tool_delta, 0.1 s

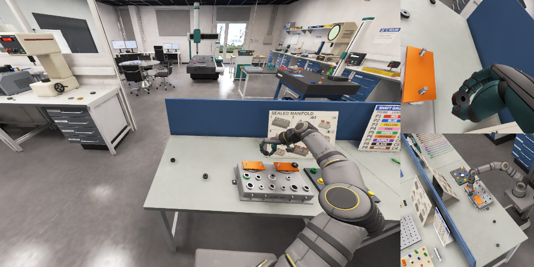R 352 502 519, 1 100 0, -67 0 74, 22, tips 13 20 104, 20 55 105, 6 54 105. Base. Camera 639, 0 59 81, 100 0 0

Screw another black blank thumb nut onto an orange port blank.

R484440507500500492485t501515497i499491498m500495498 B500500500
